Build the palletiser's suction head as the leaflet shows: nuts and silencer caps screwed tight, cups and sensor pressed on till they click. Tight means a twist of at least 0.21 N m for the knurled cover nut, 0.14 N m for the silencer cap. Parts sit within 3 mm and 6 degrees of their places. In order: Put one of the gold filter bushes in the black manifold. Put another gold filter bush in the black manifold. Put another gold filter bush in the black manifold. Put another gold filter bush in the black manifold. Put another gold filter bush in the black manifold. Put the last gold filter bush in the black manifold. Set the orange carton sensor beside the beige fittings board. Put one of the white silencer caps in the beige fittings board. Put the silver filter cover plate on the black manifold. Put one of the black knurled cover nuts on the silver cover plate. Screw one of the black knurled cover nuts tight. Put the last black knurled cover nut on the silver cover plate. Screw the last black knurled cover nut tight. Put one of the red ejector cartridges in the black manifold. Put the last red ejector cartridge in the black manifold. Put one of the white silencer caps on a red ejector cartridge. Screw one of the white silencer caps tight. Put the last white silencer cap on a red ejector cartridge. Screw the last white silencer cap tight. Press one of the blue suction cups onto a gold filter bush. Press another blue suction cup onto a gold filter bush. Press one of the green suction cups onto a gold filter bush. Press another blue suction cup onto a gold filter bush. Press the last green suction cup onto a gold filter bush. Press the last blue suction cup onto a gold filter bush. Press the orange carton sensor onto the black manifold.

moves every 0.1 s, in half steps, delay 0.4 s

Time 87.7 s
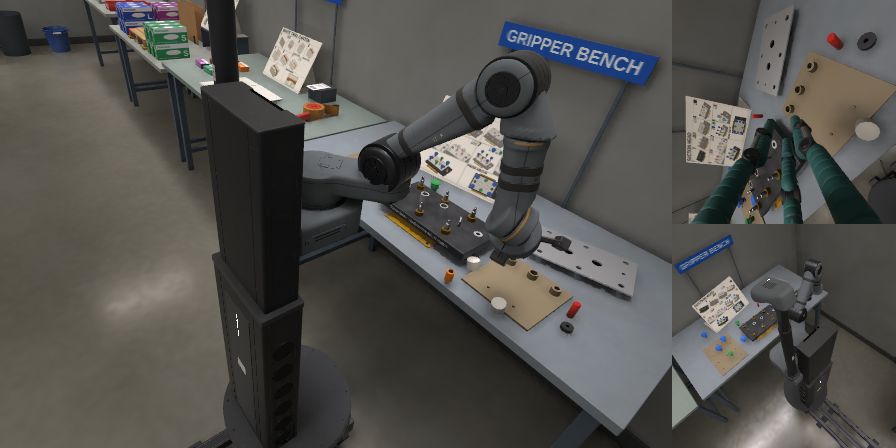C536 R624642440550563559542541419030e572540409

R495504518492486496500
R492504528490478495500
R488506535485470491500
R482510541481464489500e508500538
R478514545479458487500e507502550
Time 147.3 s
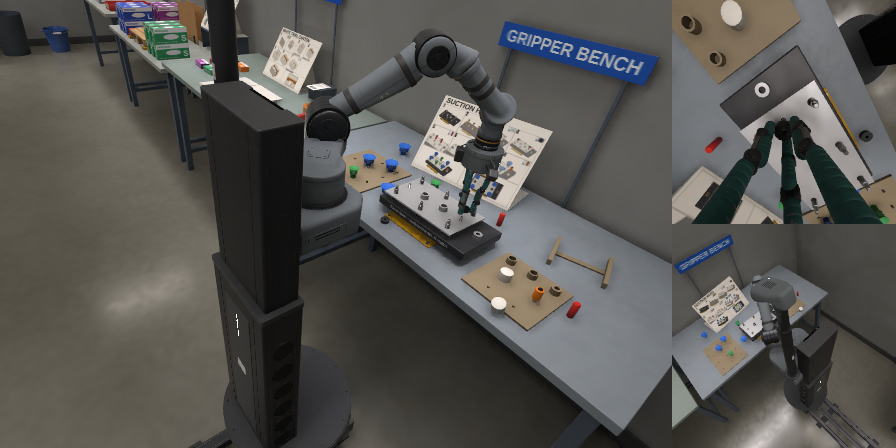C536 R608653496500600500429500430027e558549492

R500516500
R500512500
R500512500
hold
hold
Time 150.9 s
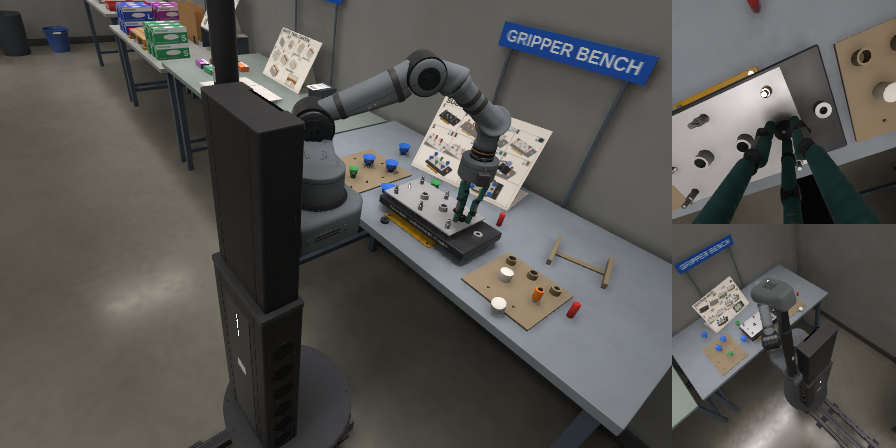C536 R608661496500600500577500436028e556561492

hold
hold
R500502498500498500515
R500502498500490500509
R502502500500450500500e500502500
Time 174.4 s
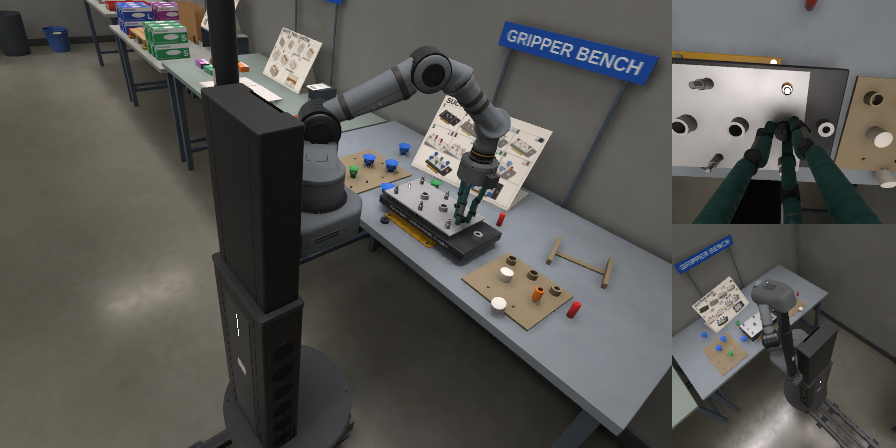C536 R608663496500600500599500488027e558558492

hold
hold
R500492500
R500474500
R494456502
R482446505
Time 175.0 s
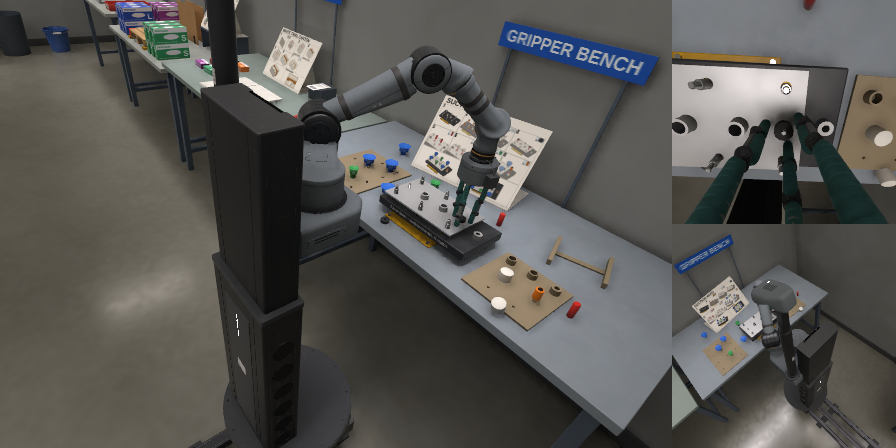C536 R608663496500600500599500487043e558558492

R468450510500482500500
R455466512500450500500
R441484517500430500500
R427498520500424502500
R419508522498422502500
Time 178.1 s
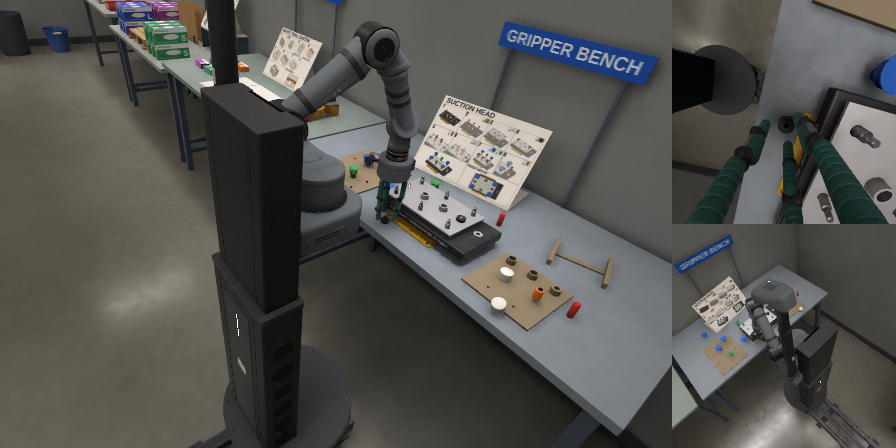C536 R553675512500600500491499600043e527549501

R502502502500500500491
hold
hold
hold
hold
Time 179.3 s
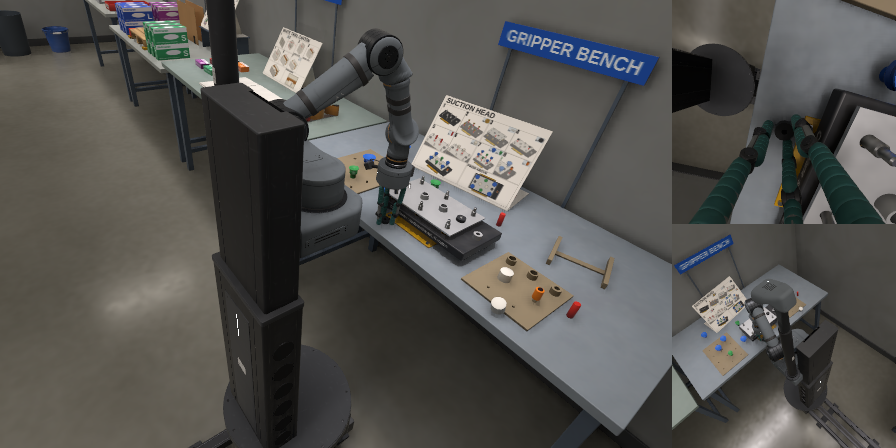C536 R554679512500600500491500600034e530553502

R500496500500500500493
R500480500500500500504
R500462500
R500446502
R502436504
R509432512
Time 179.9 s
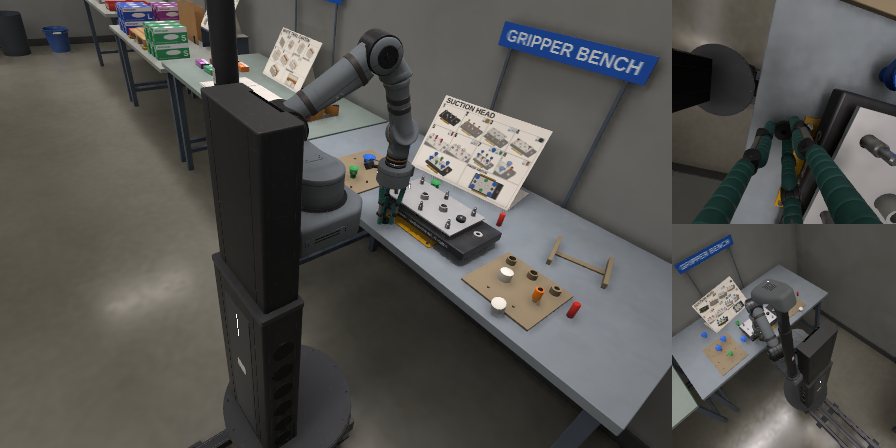C536 R554679512500600500491500600028e529553502

R515436517500494500500
R519446525500460500500
R524458531500424500500
R528468537500404500500e505498514
R530474540500396500500e509504518
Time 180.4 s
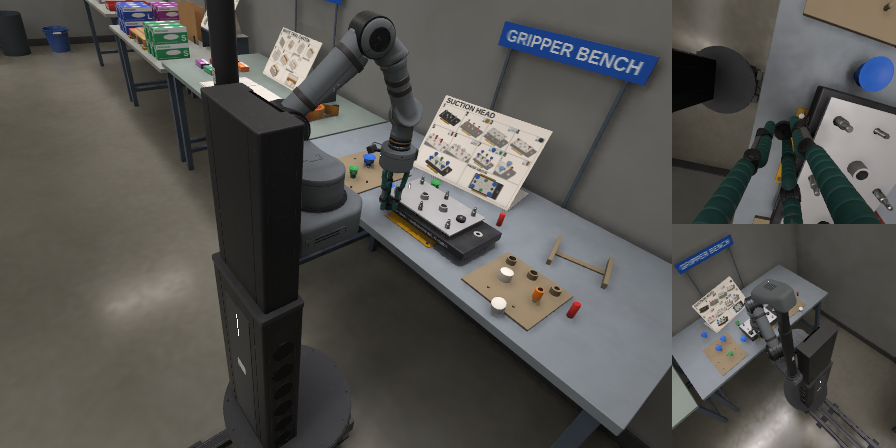C536 R554664513500600501491499600028e522543500

R532478544500392500500
R535482548500392500500
R539484550500392500500
R539484550502392500500
R535488548502392500500
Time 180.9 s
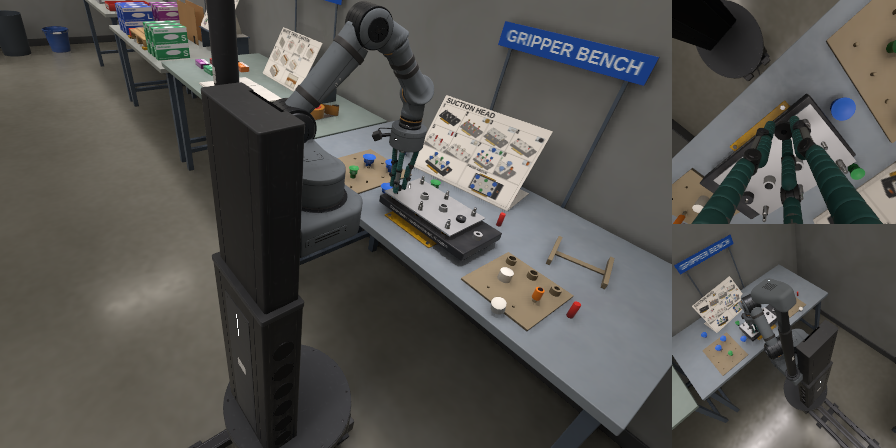C536 R561652522500600500429500571028e522540503

R530494544502398500500
R524512533502428500500e521522519
R515526519502462500500e519526515
R507526510502484498500
R502520504
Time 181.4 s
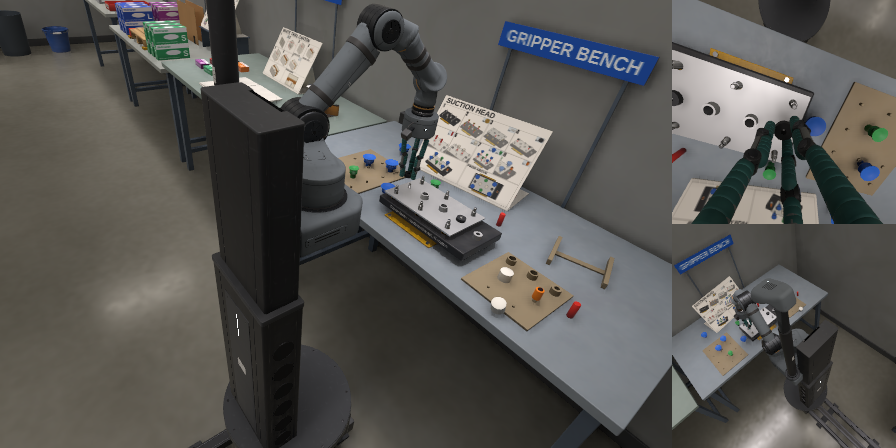C536 R571648535499600500403499475028e530541511

R500512500
hold
hold
hold
hold
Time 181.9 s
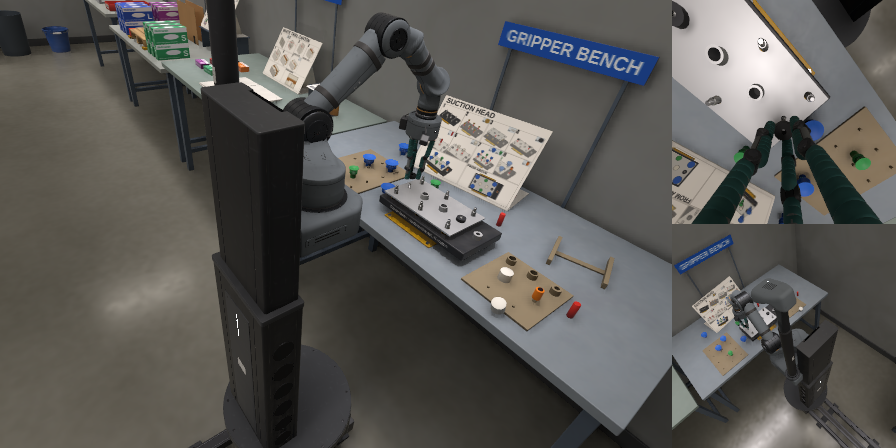C536 R575653541500600500419500442028e534546515

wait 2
R500508498
R500516498
R500518498
R500516500
R500514500
R500510500
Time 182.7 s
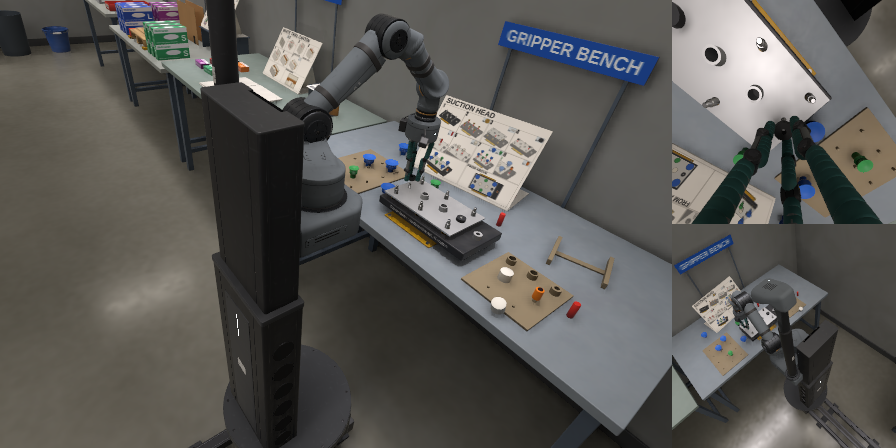C536 R575654540500600500419500442028e534547515

R500506500
hold
hold
hold
R500506500
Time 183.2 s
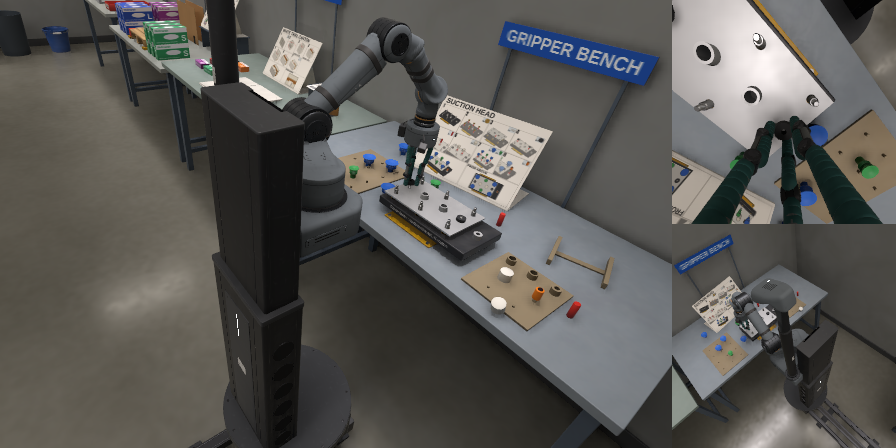C536 R575658540500600500419500442028e536549516

R500512500
R500514500
R500510500500508500500
R500506500500548500500
R500506500500590500500
R500506500500610500500
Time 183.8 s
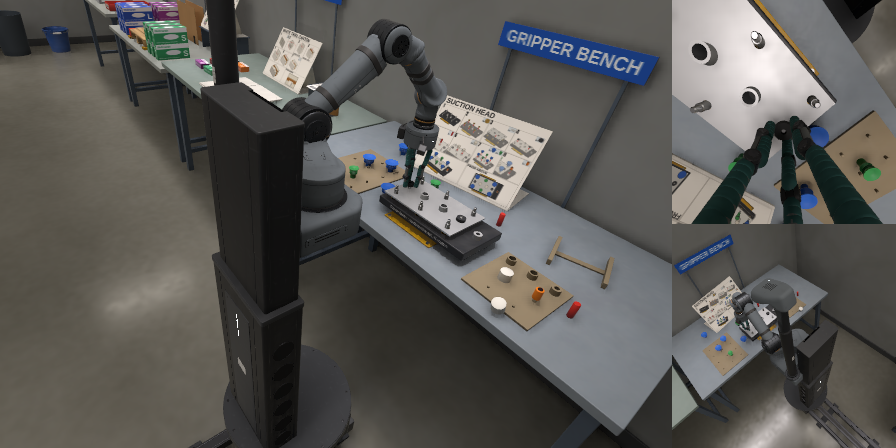C536 R575660540500600500419500442028e536550516

R500506500500612502500e496516498
R500506500500612502500
R500506500500614500500
R500506498500614500500
R500506498500614500500
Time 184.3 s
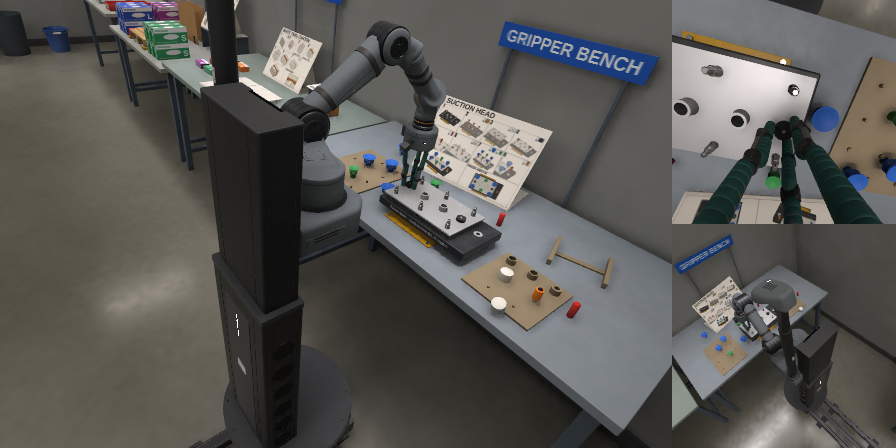C536 R575661540500600500400500505028e536551516

R500506498500614502500
R500506498500614502500e498512498
R500506498500614500500
R500506498500614500500
R500506498500612502500e498514498
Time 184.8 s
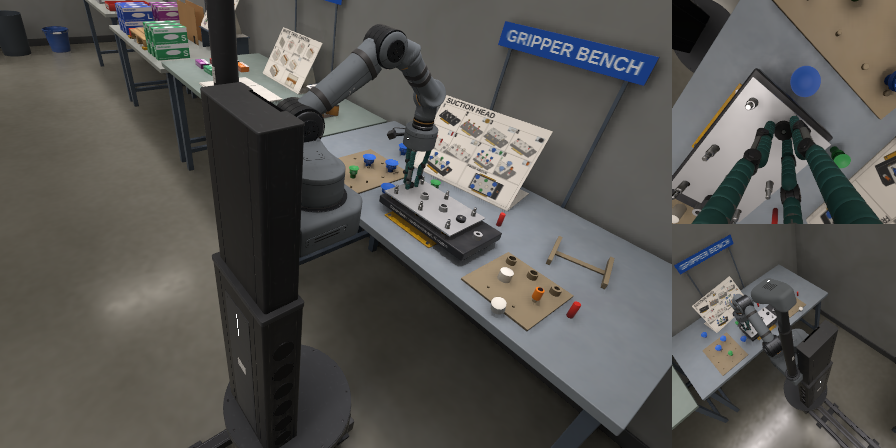C536 R575661541501600500457500590027e534553515

R500506498500614502500
R498506498500614500500
R498506498498612500500
R498506498498614502500
R498506498500614502500e494514496
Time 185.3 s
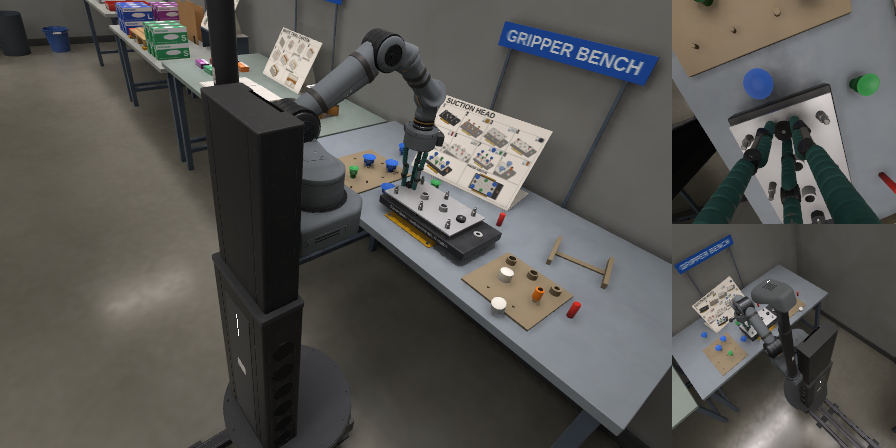C536 R575661541500600501559499581028e533555515

R498506498500614502500
R498506498500614500500
R498506498500614502500
R498506498500604502500
R498506500498566502500
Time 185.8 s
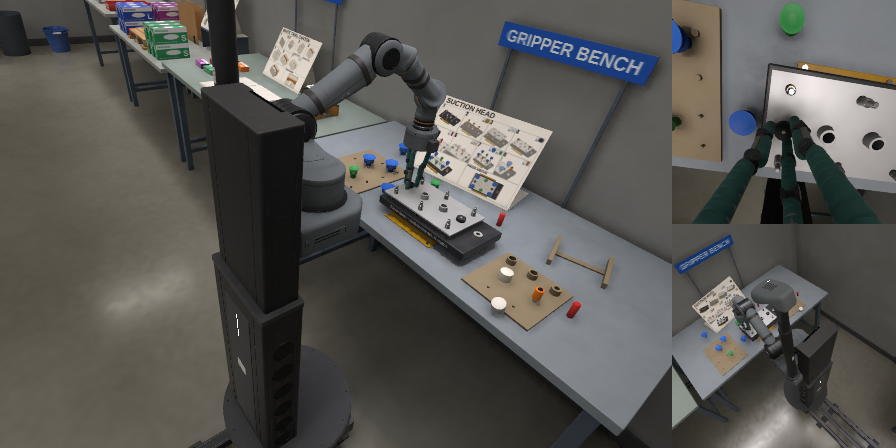C536 R575661540501600500599500487027e532557514

hold
hold
R498504500500502500500
hold
hold
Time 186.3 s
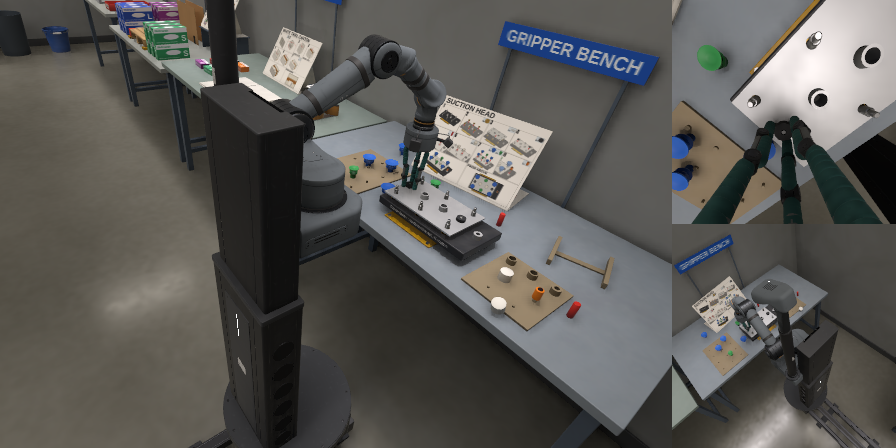C536 R575661540500600500558500418028e531558514

R498506500500498500515
R498506500500490500509
R498504500500452500500e498504500
R500500500500408500500
R500498498500388500500
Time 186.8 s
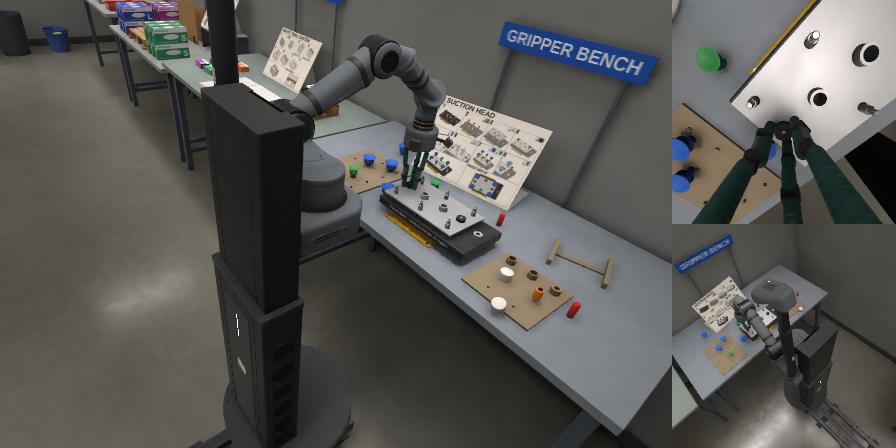C536 R575661540500600500557500418028e531558514

R500500500500386500500
R500500500500386500500
R502500500500384500500e504496502
R500500500500386500500
R500500500500386500500
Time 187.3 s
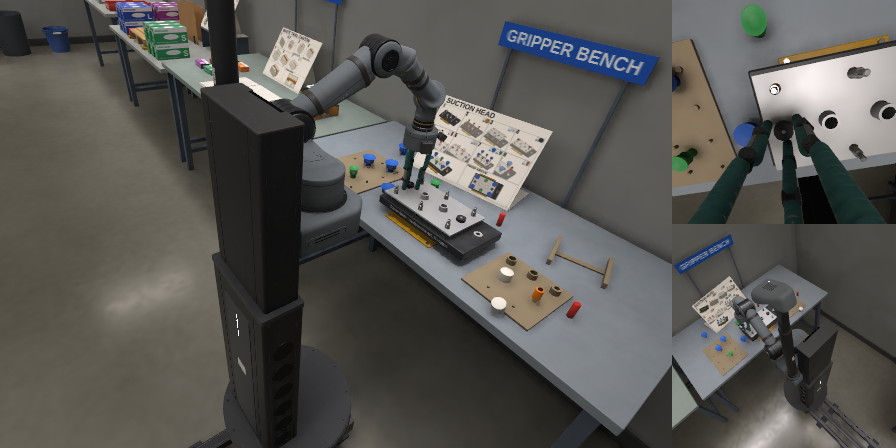C536 R575661540500600500596500474037e531558514

R500500500500386500500
R500500500500386500500
R500500500502386500500e502498498
R500498500500386500500
R500498500500386500500
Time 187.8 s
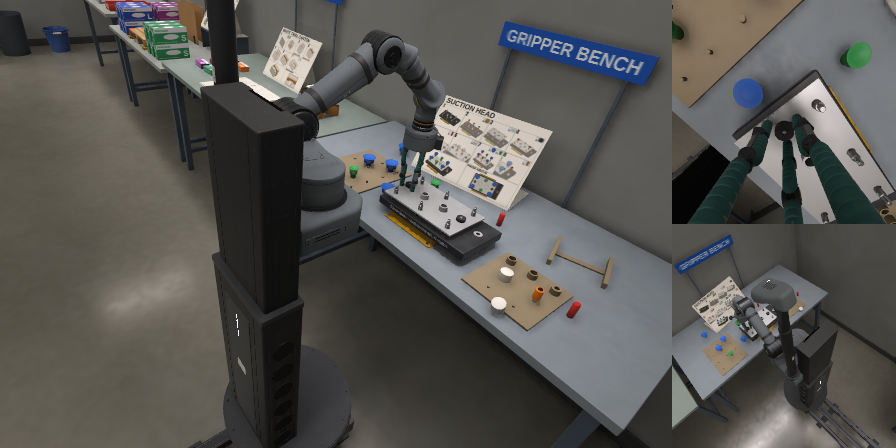C536 R575661540501600500567500574037e533556515

R500500500500386500500
R500502500500386500500
R500500500500386500500
R500500500500386500500e506498502
R500500500500386500500
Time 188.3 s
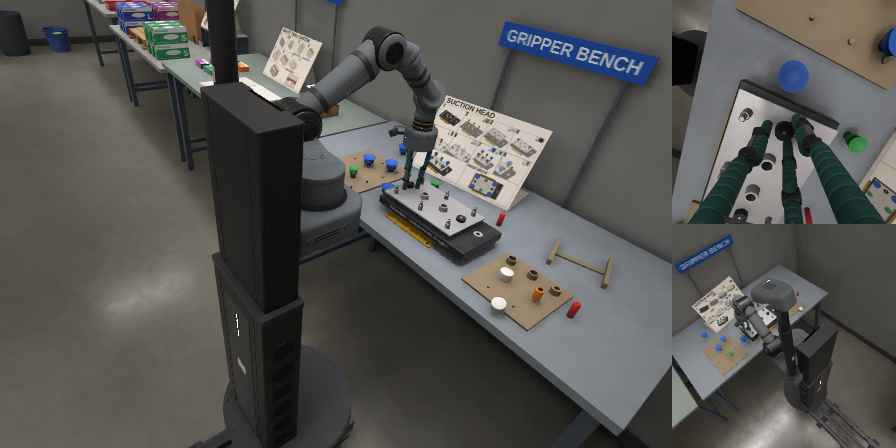C536 R575661540500600500465500594037e534554515

R500500500500386500500
R500500500500386500500
R502500500500386500500
R500500500498384500500e504496504
R500500500500384500500
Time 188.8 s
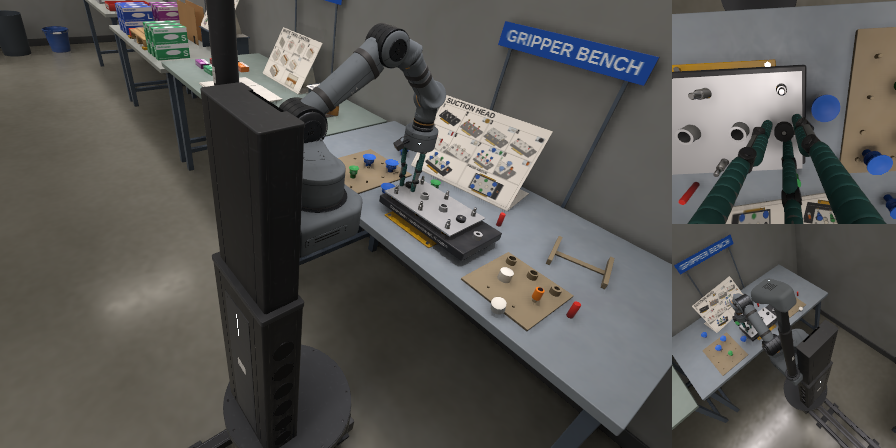C536 R575661540500600501401500512037e535552516

R498500500500386500500
R500500498500386500500
R500500500500394500486
R500500500500434500500e500500500
R500500500500486500500
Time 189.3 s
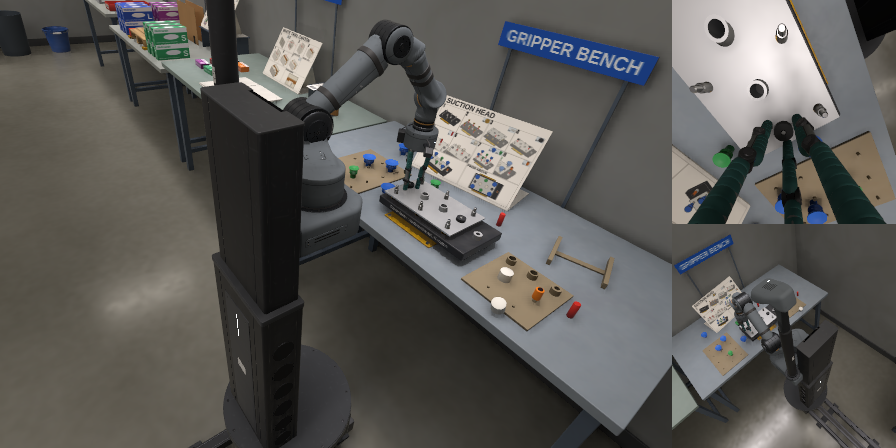C536 R575661540500600500444500417037e537550516

R500500500500546500500
R498500498500596500500
R498500498500616500500
R498500498500616502493
R498500500500618502504e494512498
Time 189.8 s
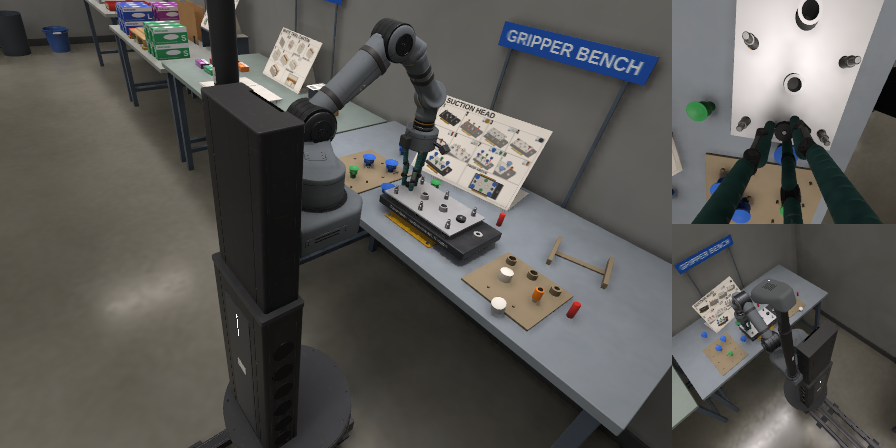C536 R575662541500600500496500400028e538549517

R498500500500618502500
R498500500500616500500
R498500500500616502500
R498500500500618502500
R498500500500618500500e492512498
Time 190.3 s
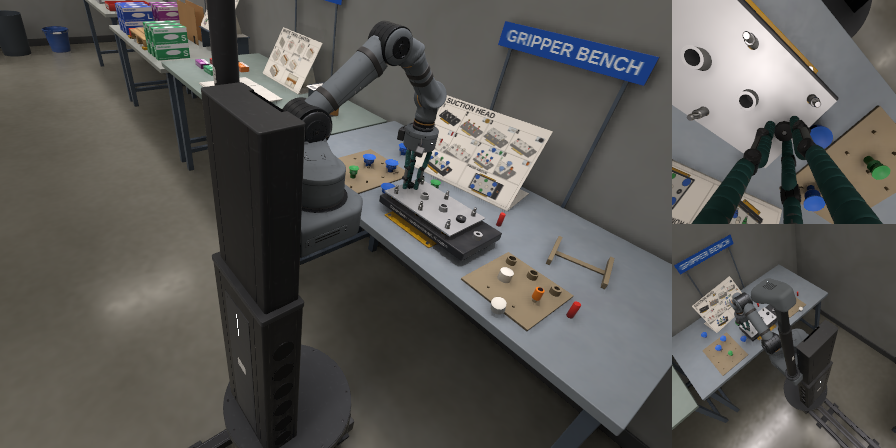C536 R575662540500600500410500457027e537551516

R500500500500616500500
R500500500500616500500
R500500500500618500500
R500500500500616500500
R500500500500616500500e492510496
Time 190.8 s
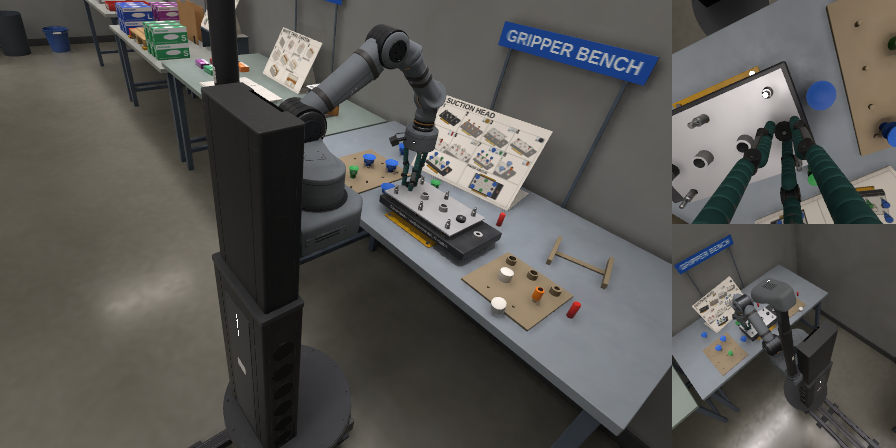C536 R575662540500600500422500562027e535553516

R500500500500616500500
R500500500500618500500
R500500498500616500500
R500500498500616500500e492512496
R500500498500616500500
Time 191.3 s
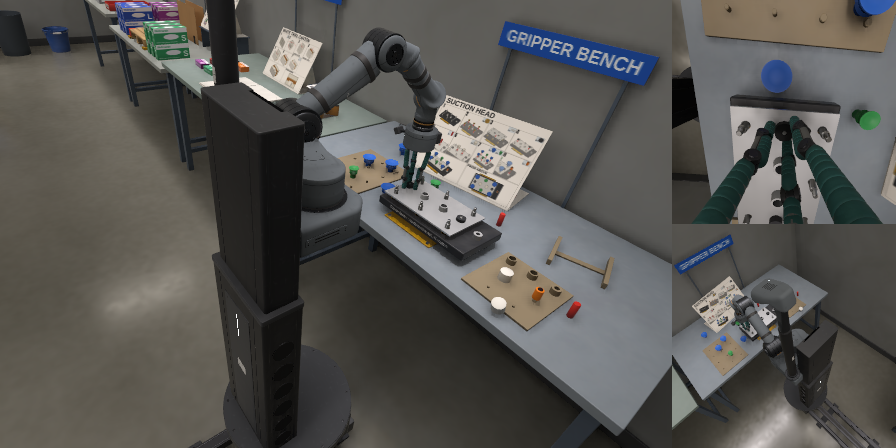C536 R575662540500600500522500598027e534555515

R500502498500616500500
R500502498500616500500
R500502498498618500500
R500502498498618502500
R500502498500616502500e494512496
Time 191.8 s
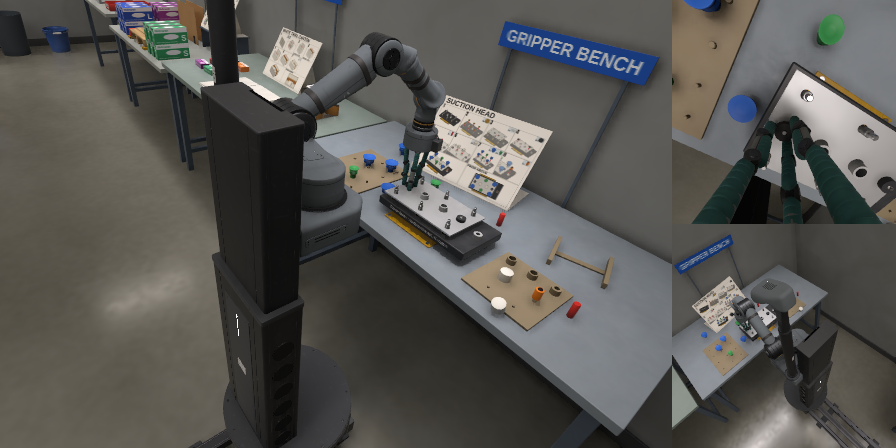C536 R575662541500600500597500524027e532557515

R498502498500608500500
R498502498500566500500
R498500498500524500500
hold
hold
